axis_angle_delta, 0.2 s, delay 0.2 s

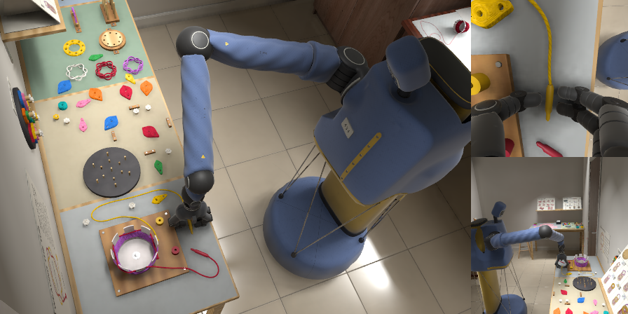R 748 -74 2, 0 0 -100, -98 21 0, 24, tips 0 -24 159, 15 22 160, -15 22 160. Base. Camera 1092 486 1661, -33 -39 -86, -88 47 13

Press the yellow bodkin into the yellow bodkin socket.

position: 0.0 -0.1 0.1; rotation: 0.04 -0.99 0.13 0.1; gripper: 1.4; thumb: 0.0 0.5 0.0; index: 0.0 -0.5 0.0; middle: 0.0 -0.5 0.0
base: 0.0 0.0 0.0
